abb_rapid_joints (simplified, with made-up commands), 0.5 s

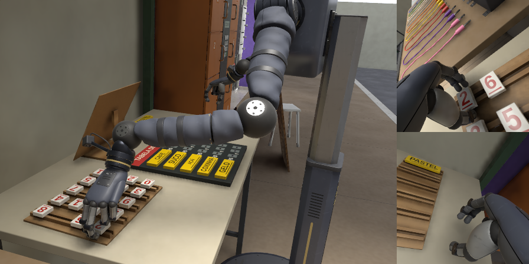R joints 26 74 -63 118 15 -38 84, 460 -298 979, 11 21 -97, 99 -9 10, 43, tips 15 18 125, 24 75 126, 6 76 125, -10 40 66, -22 39 59. L joints -14 43 16 80 7 -75 88, 313 668 878, 0 0 -100, 13 -99 0, 42, tips 15 -18 125, 24 -75 126, 6 -75 126, -10 -40 66, -21 -39 59. Torso joints 879. Base. Camera -164 1169 1344, 40 -86 -32, -89 -44 6
T_ROB_R: MoveAbsJ [26.1,73.6,-63.2,117.7,14.6,-37.9,83.8], v10, fine, tool0;
T_ROB_R: g_MoveTo 42.5;
T_ROB_R: Set_thumb [15.4,18.0,124.7];
T_ROB_R: Set_index [24.1,75.5,125.8];
T_ROB_R: Set_middle [6.0,75.6,125.5];
T_ROB_R: Set_ring [-9.6,39.8,66.2];
T_ROB_R: Set_little [-21.5,39.0,59.5];
T_ROB_L: MoveAbsJ [-14.2,42.6,15.8,80.1,7.5,-75.2,87.5], v10, fine, tool0;
T_ROB_L: g_MoveTo 42.4;
T_ROB_L: Set_thumb [15.2,-17.9,124.8];
T_ROB_L: Set_index [23.8,-75.5,125.5];
T_ROB_L: Set_middle [6.3,-75.1,125.6];
T_ROB_L: Set_ring [-10.0,-40.0,65.9];
T_ROB_L: Set_little [-20.9,-38.8,59.5];
Set_torso [879.0];
Set_base [0.0,0.0,0.0];

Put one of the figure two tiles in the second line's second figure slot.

T_ROB_R: g_MoveTo 42.7;
T_ROB_R: Set_thumb [15.3,18.0,124.6];
T_ROB_R: Set_index [24.0,74.7,125.8];
T_ROB_R: Set_middle [6.0,75.8,125.4];
T_ROB_R: Set_ring [-9.6,39.9,66.3];
T_ROB_R: Set_little [-21.4,39.0,59.5];
T_ROB_L: MoveAbsJ [-14.3,42.6,15.9,80.1,7.5,-75.2,87.5], v10, fine, tool0;
T_ROB_L: g_MoveTo 20.5;
T_ROB_L: Set_thumb [15.2,-25.2,123.6];
T_ROB_L: Set_index [23.8,-69.5,125.6];
T_ROB_L: Set_middle [6.3,-69.2,124.4];
T_ROB_L: Set_ring [-10.0,-40.1,65.9];
T_ROB_L: Set_little [-20.6,-38.7,59.5];
Set_base [0.2,0.0,0.0];
